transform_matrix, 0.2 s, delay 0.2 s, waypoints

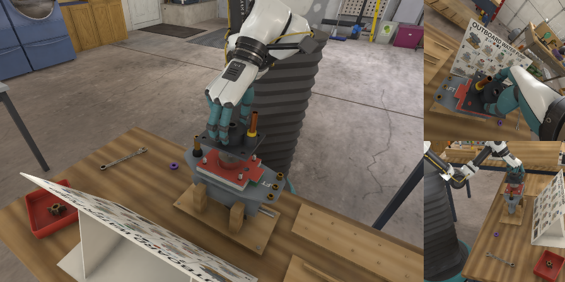R 505 -326 281, 0 2 -100, 59 -81 -1, 54, tips 15 12 124, 24 80 125, 7 81 125, -10 43 56, -22 41 51. Base. Camera 891 -458 562, -77 18 -61, 21 98 1
matrix: 0.811 0.585 0.002 0.505 0.585 -0.811 0.020 -0.326 0.014 -0.015 -1.000 0.281; gripper: 0.054; thumb: 0.015 0.012 0.124; index: 0.024 0.080 0.125; middle: 0.007 0.081 0.125; ring: -0.010 0.043 0.056; little: -0.022 0.041 0.051
base: 0.000 0.000 0.000

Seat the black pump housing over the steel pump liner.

matrix: 0.812 0.583 0.006 0.505 0.583 -0.812 0.020 -0.326 0.017 -0.013 -1.000 0.271; gripper: 0.040; thumb: 0.018 0.049 0.115; index: 0.022 0.062 0.122; middle: 0.006 0.062 0.120; ring: -0.011 0.043 0.056; little: -0.021 0.041 0.051
